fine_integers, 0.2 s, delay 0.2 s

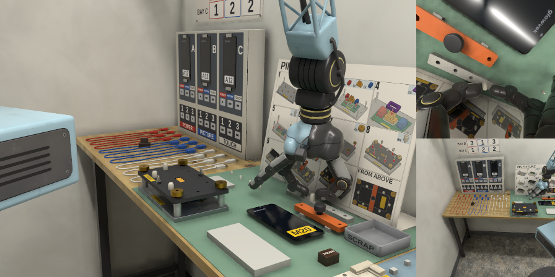R 695 -240 21, 17 3 -98, 2 100 4, 14, tips 0 -19 158, 30 125 157, 0 18 160, -30 125 157. Base. Camera -136 -481 350, 83 51 -23, 52 -85 0
69486,-23957,2123,382,29678,503,1364,0,-1942,15832,3034,12452,15704,0,1752,16038,-3034,12483,15689,0,0,0

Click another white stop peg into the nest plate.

69466,-23980,2123,381,29674,502,248,0,-1370,15834,3034,12361,15709,0,1092,16041,-3034,12446,15643,-1,1,0
